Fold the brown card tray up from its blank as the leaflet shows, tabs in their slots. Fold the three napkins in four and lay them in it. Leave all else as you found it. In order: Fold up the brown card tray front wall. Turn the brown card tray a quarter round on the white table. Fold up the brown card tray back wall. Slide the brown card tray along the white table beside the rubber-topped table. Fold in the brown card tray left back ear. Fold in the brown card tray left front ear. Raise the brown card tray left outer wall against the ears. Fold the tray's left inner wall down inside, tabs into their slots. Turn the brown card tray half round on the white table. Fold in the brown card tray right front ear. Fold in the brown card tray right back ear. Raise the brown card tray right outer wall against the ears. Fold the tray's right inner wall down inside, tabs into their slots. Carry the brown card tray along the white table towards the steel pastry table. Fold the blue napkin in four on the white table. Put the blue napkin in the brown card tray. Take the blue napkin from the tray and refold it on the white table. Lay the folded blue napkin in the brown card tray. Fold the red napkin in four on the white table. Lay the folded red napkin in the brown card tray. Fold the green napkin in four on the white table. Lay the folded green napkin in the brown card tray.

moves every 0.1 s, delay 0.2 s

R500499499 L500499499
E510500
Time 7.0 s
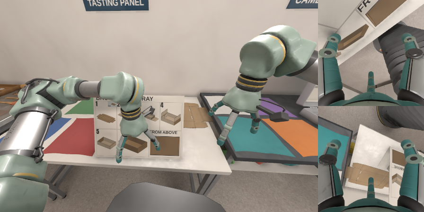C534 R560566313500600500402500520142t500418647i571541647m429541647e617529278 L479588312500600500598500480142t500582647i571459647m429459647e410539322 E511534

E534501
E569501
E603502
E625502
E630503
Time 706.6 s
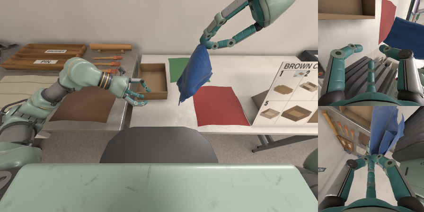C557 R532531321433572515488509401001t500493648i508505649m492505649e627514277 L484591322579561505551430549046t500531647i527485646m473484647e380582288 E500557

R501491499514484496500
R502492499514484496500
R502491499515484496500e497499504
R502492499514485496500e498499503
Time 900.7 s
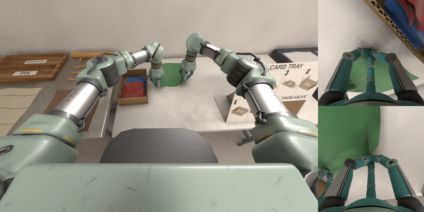C557 R545625385498600502568502427001t500493647i507506647m491506647e577560321 L498631379502600502404501528005t500506648i511493647m490493648e450560325 E500557

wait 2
R501496497500500499500 L499496498499501500500
R502495497 L499490499
R503493496499499499500 L499484499498501501500
R503493496499499499500 L500480499
R503491495499499499500 L500479499
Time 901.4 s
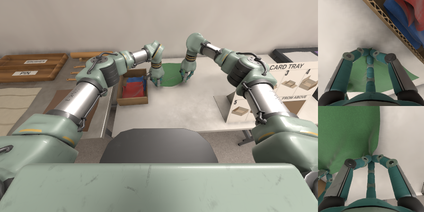C557 R545624385499600502568502427001t500493647i507506647m491506647e577559321 L498630378502600502404501528004t500506647i510493647m491492648e451560324 E500557

R503488494499499499500 L499478499499500501500
R502484492499501499500 L498477498499502501500
R502479491500502499500 L498474497499503501500
R503475490500504500500 L498473496500504500500
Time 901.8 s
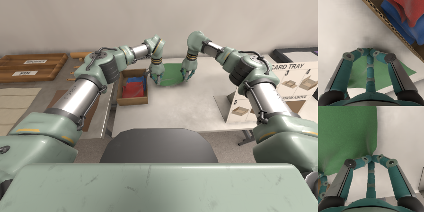C557 R546622384500600500569500427001t500493647i507506647m491506647e578558320 L498624379501600500404501528004t500505647i510493647m491492647e451556325 E500557

R503473489500504500500 L497471495500504500500
R502471489500504500500 L497471495500504500500
R501472489500504500500e507481499 L497472495500504500500
R501479492 L498480496
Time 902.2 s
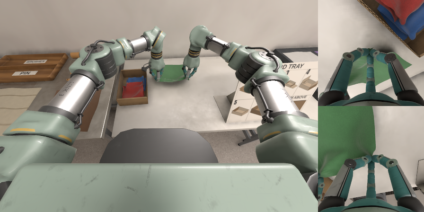C557 R547615381500600500566500425001t500493647i507506647m491506647e582554320 L497616378500600500405500532004t500505647i510493647m491492647e450550325 E500557

R500488495
hold
hold
hold
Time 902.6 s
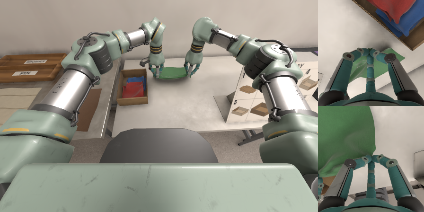C557 R548608379500600500564500423001t500493647i507506647m491506647e586548319 L497609378500600500406500535004t500505647i510493647m491492647e449546326 E500557

hold
hold
R499486492498503500500 L498486497499503500500
R498474486497506500500 L496474496497506500500
R497463481496508500500 L495462496496508500500
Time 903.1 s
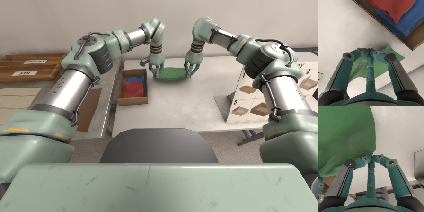C557 R548608379500600500564500423001t500493647i507506647m491506647e585548319 L497609377500600500406500535004t500505647i510493647m491492647e449546325 E500557

R497461479495509500500 L495459495495509500500
R496461478495509500500 L496460495495509500500
R495462477495510500500 L496461495495509500500
R492463473494512501500 L496463495495512500500
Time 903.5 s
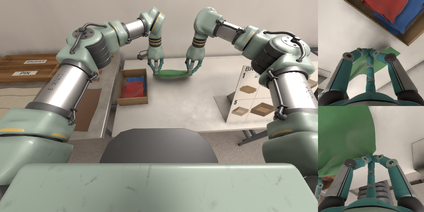C557 R547601375500600497559497419001t500493647i507506647m491506647e587542318 L496601377500600496409501541004t500505647i510493647m491492647e450539325 E500557

R490464469494515501500 L495463494495515501500
R488464464494518502500 L494465493494518502500
R487465462494519502500 L494466492494519502500
R486467461494520502500 L495468492494519502500
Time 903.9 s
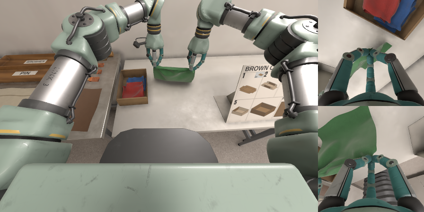C557 R545587366498599490547492412001t500493647i507506647m491506647e590533316 L495587376498599490416504553004t500505647i510492647m491492647e454531324 E500557

R484470461493519501500 L496469491495519502500
R482474461494520502500 L496474490496520502500
R480478462496520502500 L497478489497520502500
R478482462497520502500e507479489 L497483489497521502500
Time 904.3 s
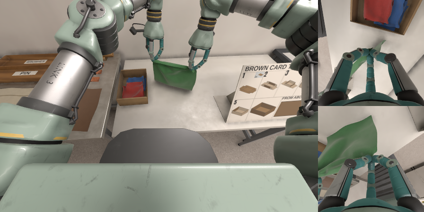C557 R540577354493599485527487404001t500493647i507506647m491506647e593523312 L493577374493598484429506570004t500505647i510492647m491493647e463525321 E500557

R477485462497520502500m518488488 L497486489497521502500
R477486462497521502500 L498487488497521502500
R476487463497521502500 L498488488498521502500
R475488464497521502500 L498489487498521502500
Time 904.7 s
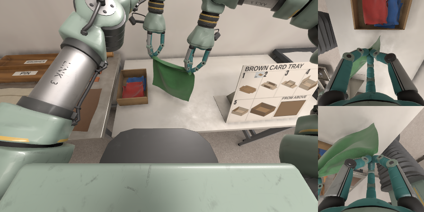C557 R533571342487598483505484401001t500493647i507506647m491506647e596515308 L493570372487598483447508584004t500505647i510492647m491493647e468522319 E500557

R474489465498520502500 L498490488498520502500
R473491468498520502500 L498492488498520502500
R472494470499520502500 L500495487499520502500
R471497473499520502500 L501498487499520501500
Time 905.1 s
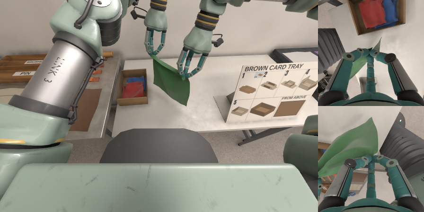C557 R525567330481597484481481404001t500493647i507506647m492506647e597510305 L493567369481597484468509594004t500505647i510492647m491493648e466518318 E500557

R469499474499520502500 L501500486499520501500
R468500475499520502500 L500501487499520501500
R468500476499520502500e483483499 L501500487499520501500
R468500476499520502500 L501500487499520501500
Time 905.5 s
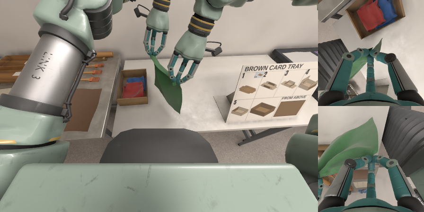C557 R516566321476596488460479411001t500493647i506507647m492506647e595505304 L493566366476596488490510599004t500505647i510492647m491493647e463514318 E500557

R468500475499520502500 L502500487499520502500
R468500475500520502500 L501500487500520502500
R470500476500519502500 L501500488500519502500
R479500483500513501500 L500500491500514501500
